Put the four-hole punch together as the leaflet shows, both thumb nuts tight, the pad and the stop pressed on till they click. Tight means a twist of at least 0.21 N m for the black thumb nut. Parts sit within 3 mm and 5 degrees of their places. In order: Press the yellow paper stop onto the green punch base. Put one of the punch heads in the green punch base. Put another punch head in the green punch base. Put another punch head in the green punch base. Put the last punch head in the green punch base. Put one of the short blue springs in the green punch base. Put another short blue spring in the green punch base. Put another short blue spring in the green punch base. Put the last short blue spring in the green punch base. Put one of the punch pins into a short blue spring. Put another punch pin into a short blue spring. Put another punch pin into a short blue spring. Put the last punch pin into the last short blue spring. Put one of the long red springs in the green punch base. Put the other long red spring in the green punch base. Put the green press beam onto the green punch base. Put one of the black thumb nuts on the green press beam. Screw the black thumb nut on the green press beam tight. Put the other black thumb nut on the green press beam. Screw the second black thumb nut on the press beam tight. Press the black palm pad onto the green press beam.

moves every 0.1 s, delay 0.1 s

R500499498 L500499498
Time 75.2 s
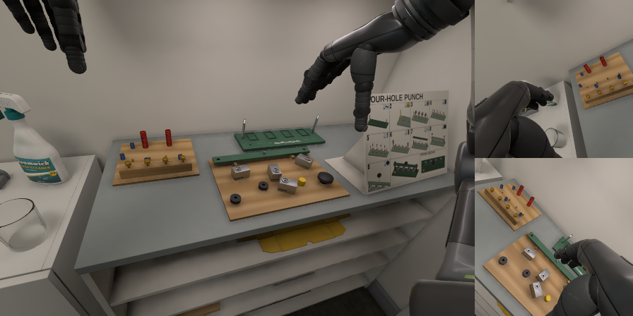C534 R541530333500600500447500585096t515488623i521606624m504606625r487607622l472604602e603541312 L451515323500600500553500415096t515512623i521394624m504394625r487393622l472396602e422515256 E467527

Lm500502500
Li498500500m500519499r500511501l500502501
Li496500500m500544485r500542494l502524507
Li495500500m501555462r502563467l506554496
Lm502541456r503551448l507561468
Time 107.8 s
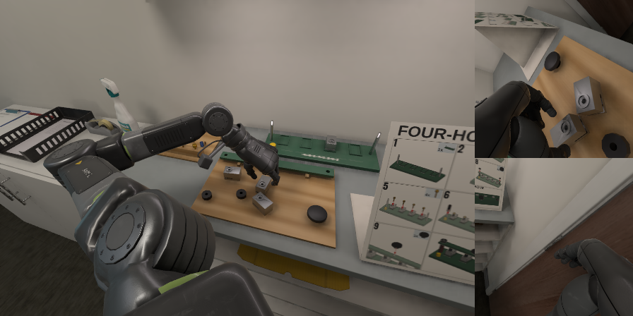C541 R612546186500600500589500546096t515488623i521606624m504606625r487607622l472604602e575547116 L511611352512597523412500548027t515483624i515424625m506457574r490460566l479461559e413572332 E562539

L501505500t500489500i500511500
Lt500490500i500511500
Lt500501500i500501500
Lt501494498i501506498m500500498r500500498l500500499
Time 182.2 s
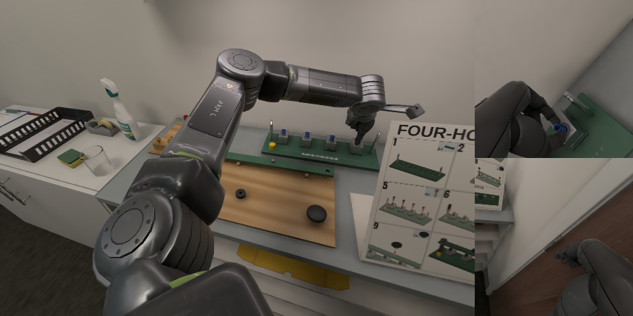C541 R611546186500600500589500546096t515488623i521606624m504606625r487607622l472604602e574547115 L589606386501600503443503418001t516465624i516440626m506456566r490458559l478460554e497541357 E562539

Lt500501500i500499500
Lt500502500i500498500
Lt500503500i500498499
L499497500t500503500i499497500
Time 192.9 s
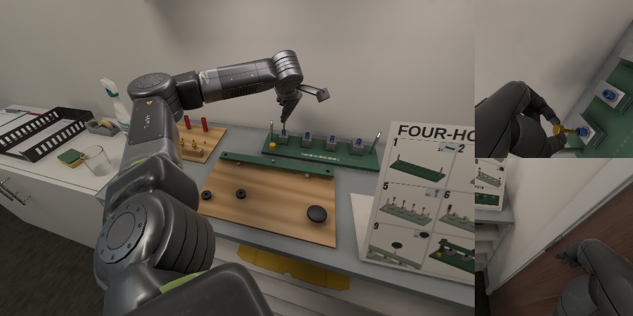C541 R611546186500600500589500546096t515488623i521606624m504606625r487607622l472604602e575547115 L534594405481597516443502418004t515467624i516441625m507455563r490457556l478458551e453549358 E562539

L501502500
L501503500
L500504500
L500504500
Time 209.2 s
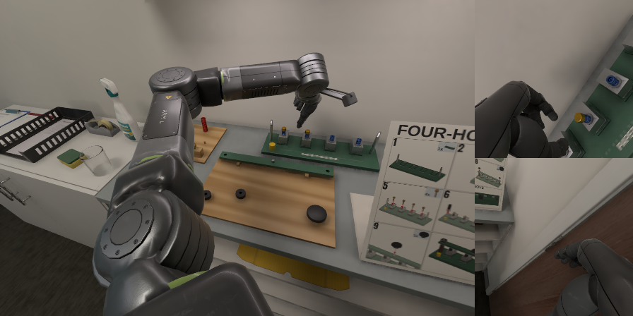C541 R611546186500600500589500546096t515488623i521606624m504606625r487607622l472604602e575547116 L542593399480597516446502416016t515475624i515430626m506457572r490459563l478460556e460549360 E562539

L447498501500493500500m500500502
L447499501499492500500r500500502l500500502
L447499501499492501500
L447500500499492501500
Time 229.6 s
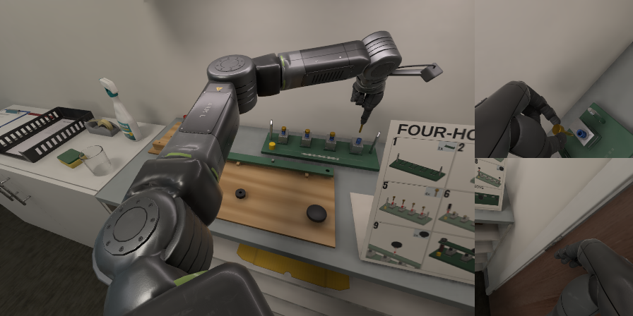C541 R611546186500600500589500546096t515488623i521606624m504606625r487607622l472604602e575547116 L589588386500600499443499418004t516467624i516441625m507455563r490458556l478458551e496544358 E562539

L499504501500500500500t502492498i500508498r499499500
L499498501t502495499i500505499
Lt501496499i500504499m500501502r500500502l501501502
Lm500501503r500501503
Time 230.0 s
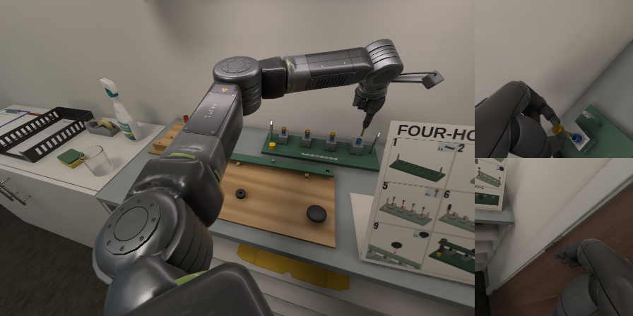C541 R611546186500600500589500546096t515488623i521606624m504606625r487607622l472604602e575547116 L591591386500600499443500418004t517467624i516440626m507455563r490457556l478458551e497544357 E562539

Lm500501504l501501503
L498498500r500501502
L497498500
hold
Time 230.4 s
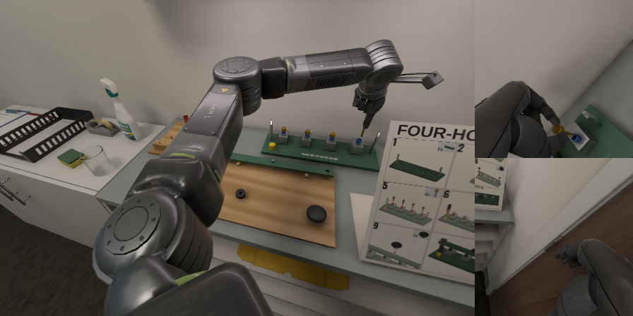C541 R611546186500600500589500546096t515488623i521606624m504606625r487607622l472604602e575547116 L591591386500600499443500418003t517467624i516440626m507456567r490458559l479459554e497544357 E562539

hold
hold
L499500499502500500500
L498503499504500500500t499496499
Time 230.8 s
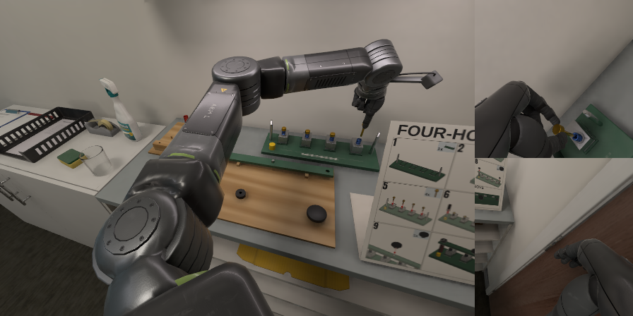C541 R611546186500600500589500546096t515488623i521606624m504606625r487607622l472604602e575547116 L590591386501600500443500418003t517467624i516440626m507456567r490459560l479459554e497544357 E562539

L498504499504500500500
L499504499
L499503499
L499502500
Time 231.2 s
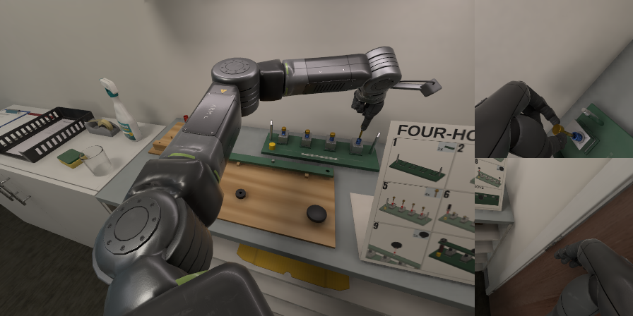C541 R611546186500600500589500546096t515488623i521606624m504606625r487607622l472604602e575547116 L590593386500600504443504418004t516467624i516440625m507456567r490459560l479459554e496545358 E562539

L499501500
hold
L499501500
L499501500
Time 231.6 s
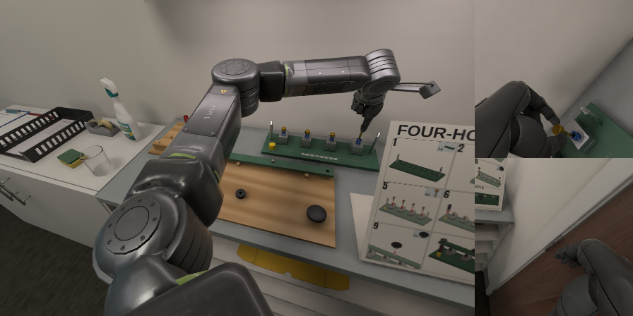C541 R611546186500600500589500546096t515488623i521606624m504606625r487607622l472604602e575547116 L590594386500600504443504418004t516467624i516440625m507456567r490459560l479459554e496546358 E562539

L499502500
L499503500
L499504500
L499504500
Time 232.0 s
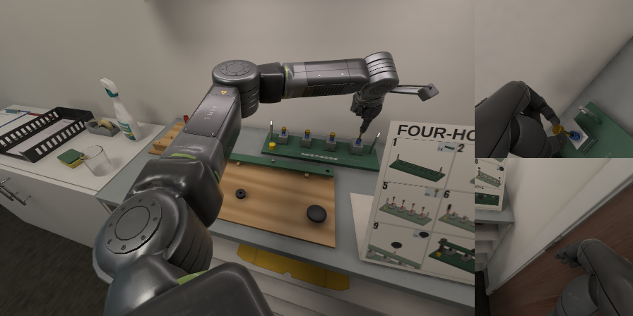C541 R611546186500600500589500546096t515488623i521606624m504606625r487607622l472604602e575547116 L590595386500600504443504418004t516467624i516440625m507456567r490459560l479459554e496546358 E562539

L500504499
L500505499
L499505500
L499504500
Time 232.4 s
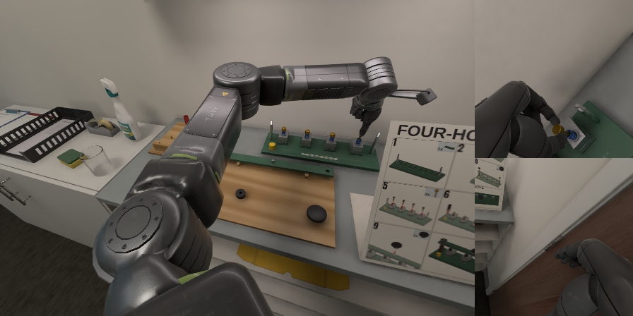C541 R611546186500600500589500546096t515488623i521606624m504606625r487607622l472604602e575547116 L590598386500600504443503418004t516467624i516440625m507456567r490459560l479459554e496547358 E562539

L499504500
L499504500t499496499i501505499
L499498500
hold
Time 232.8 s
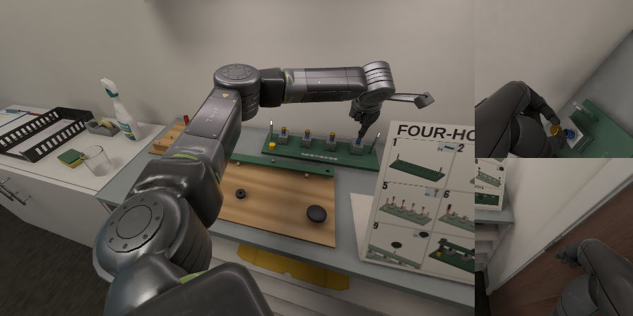C541 R611546186500600500589500546096t515488623i521606624m504606625r487607622l472604602e575547116 L590599386500600504443504418003t516467624i516440625m507456567r490459560l479459554e496548358 E562539

hold
hold
hold
hold
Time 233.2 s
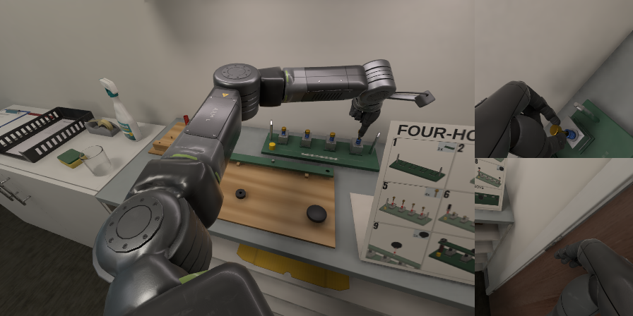C541 R611546186500600500589500546096t515488623i521606624m504606625r487607622l472604602e575547116 L590599386500600504443503418003t515467624i516441626m507456567r490459560l479459554e496548358 E562539

hold
hold
L500500500
L500501500
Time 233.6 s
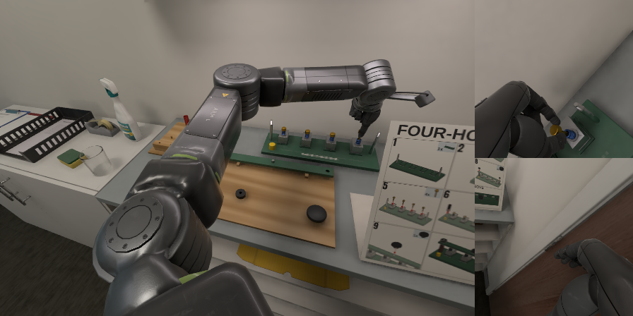C541 R611546186500600500589500546096t515488623i521606624m504606625r487607622l472604602e575547116 L590599386500600504443503418003t515467624i516441626m507456567r490459560l479459554e496548358 E562539

L499503500
L499504500
L499505500
L499504500
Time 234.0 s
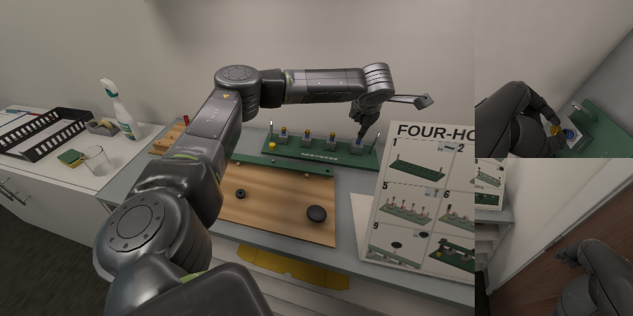C541 R611546186500600500589500546096t515488623i521606624m504606625r487607622l472604602e575547116 L590601386500600504443503418003t515467624i516441626m507456567r490459560l479459554e497549358 E562539

L499504499
L499504499
L499504500
L499503500
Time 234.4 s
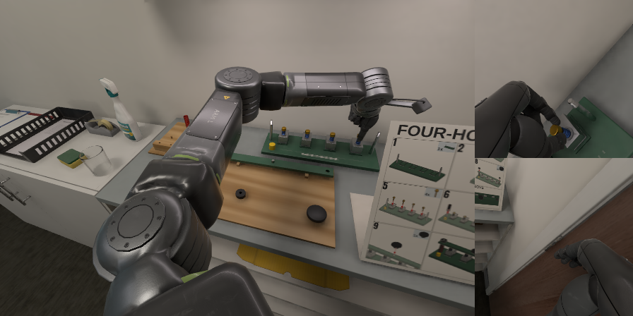C541 R611546186500600500589500546096t515488623i521606624m504606625r487607622l472604602e575547116 L590603386500600504443503418003t515467624i516441626m507456567r490459560l479459554e497549358 E562539

hold
L499500500
hold
hold
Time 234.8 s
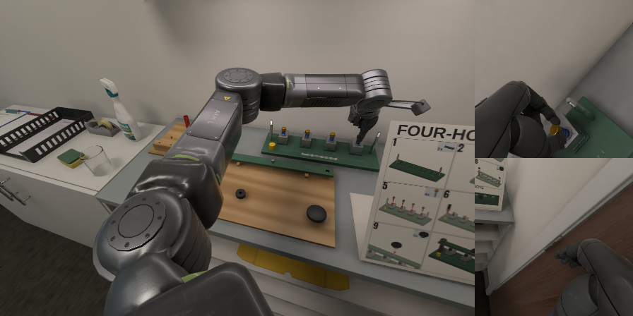C541 R611546186500600500589500546096t515488623i521606624m504606625r487607622l472604602e575547116 L590604386500600504443504418003t515467624i516441626m507456567r490459560l479459554e497550358 E562539

Lt501497499i500503499
Lt500499500i500501500
L499498500t500501500i500499500
Lt500502500i500499500
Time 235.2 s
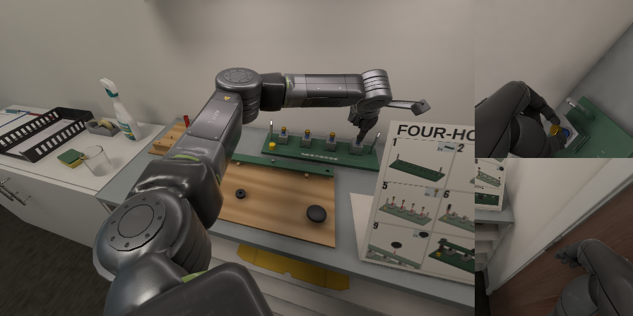C541 R611546186500600500589500546096t515488623i521606624m504606625r487607622l472604602e575547116 L590603386500600504443503418004t515467624i516440626m507456567r490459560l479459554e497550358 E562539

Lt500502500i500498500
L499497500t500499500i500501500
L499491500t500503500i500496500
L497484500t500509500i500490500m500500502r500500502l500500502
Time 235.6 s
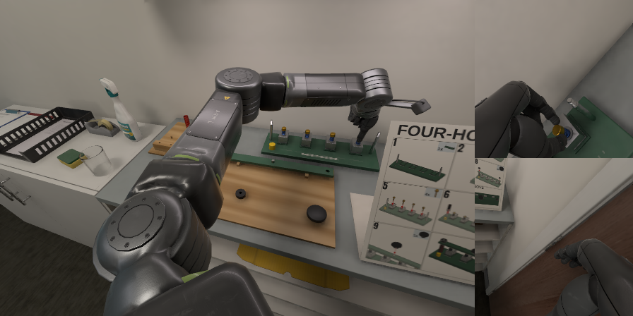C541 R611546186500600500589500546096t515488623i521606624m504606625r487607622l472604602e575547116 L590603386500600504443503418006t515469624i516439626m507456567r490459560l479459554e497550358 E562539

L489475503t500510500i499490499m500501504r500502503l500501504
L478470508t500506500r500502503
L463477513i499498500m500500504r500501503l500501503
L452488517499500500500m499499503e454496506
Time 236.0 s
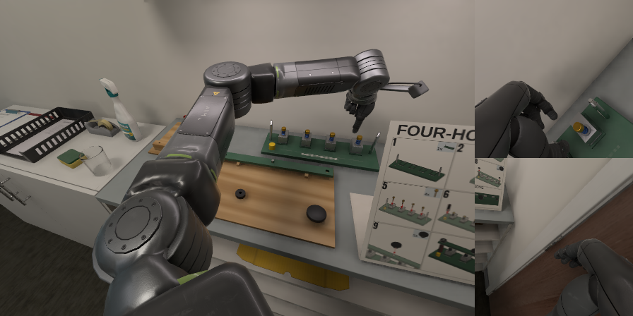C541 R611546186500600500589500546096t515488623i521606624m504606625r487607622l472604602e575547116 L581592389501600504443504418019t515478624i515429625m507457571r490461563l478461558e487547360 E562539

L447495519m500500502r500500502e453501505
L447498519m500500502r500499502e453504502
L447501519
L448497519499500500500
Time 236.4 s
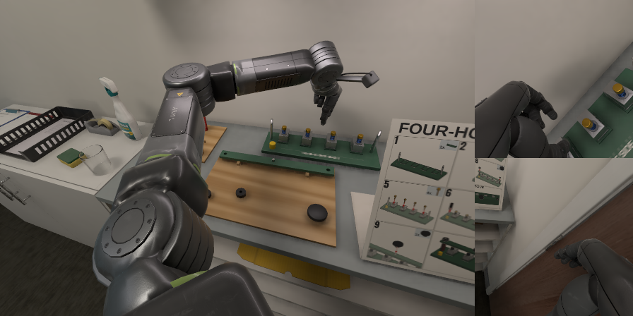C541 R611545185500600500589500546096t515488623i521606624m504606625r487607622l472604602e575547116 L561590397501600504443503418020t515478624i515429626m507457574r490460566l478461559e471547361 E562539

L447500519
L447499519
L447499519
L447499519
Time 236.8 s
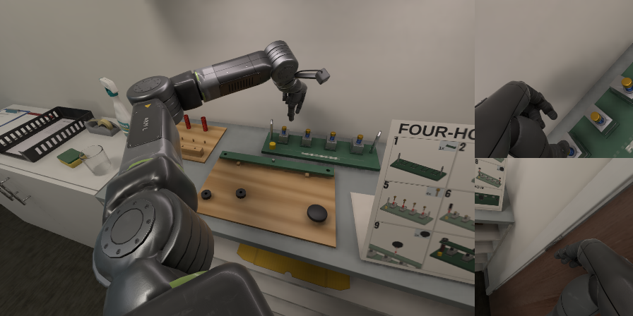C541 R611545185500600500589500546096t515488623i521606624m504606625r487607622l472604602e576547116 L535590406501600503443503418020t515478624i515429626m507457574r490460566l478461559e448552357 E562539

L448499519499500500500
L449499519
L449500519
L448500519499500501500
